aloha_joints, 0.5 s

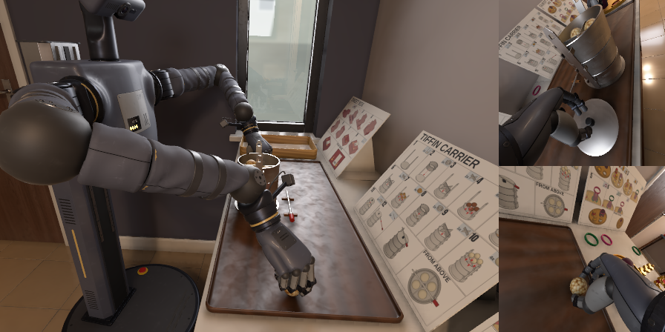R joints 98 49 -120 101 49 -64 107, 601 -293 31, 6 8 -100, 80 -60 1, 20, tips 15 22 124, 15 69 125, 7 44 70, -9 40 62, -21 39 56. L joints 102 65 -122 126 63 -36 31, 451 192 51, 0 0 -100, -75 67 0, 30, tips 15 -25 124, 24 -69 125, 6 -69 126, -10 -40 66, -21 -39 59. Torso joints 629. Base. Camera 574 -708 454, -15 91 -39, 98 18 3
[1.787, 1.138, -2.122, 2.197, 1.100, -0.637, 0.537, 0.31, 0.015, -0.025, 0.124, 0.024, -0.069, 0.125, 0.006, -0.069, 0.126, -0.010, -0.040, 0.066, -0.021, -0.039, 0.059, 1.714, 0.847, -2.102, 1.755, 0.859, -1.123, 1.874, 0.20, 0.015, 0.022, 0.124, 0.015, 0.069, 0.125, 0.007, 0.044, 0.070, -0.009, 0.040, 0.062, -0.021, 0.039, 0.056, 0.629, 0.000, 0.000, 0.000]

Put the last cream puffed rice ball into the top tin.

[1.785, 1.139, -2.122, 2.197, 1.097, -0.636, 0.538, 0.31, 0.015, -0.024, 0.124, 0.024, -0.069, 0.125, 0.006, -0.069, 0.126, -0.010, -0.040, 0.066, -0.021, -0.039, 0.059, 1.762, 0.858, -2.088, 1.777, 0.904, -1.156, 1.840, 0.05, 0.015, 0.028, 0.123, 0.016, 0.065, 0.124, 0.007, 0.044, 0.067, -0.010, 0.041, 0.060, -0.021, 0.040, 0.054, 0.630, 0.000, 0.000, 0.000]
